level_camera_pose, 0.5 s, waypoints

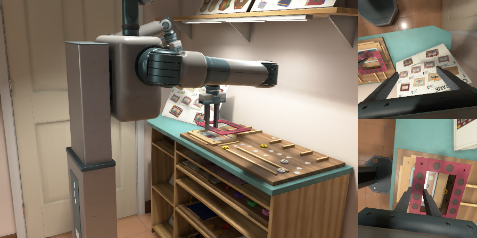R 166 447 1598, 1 100 0, 87 -1 50, 39. L 3 211 1918, 26 95 14, -49 0 87, 128. Base. Camera 524, 0 25 97, 100 -2 0
R541612650501600500587499550039 L501553729526595514451500587128 B500500500

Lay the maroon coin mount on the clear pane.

R531616643500600499587500550029
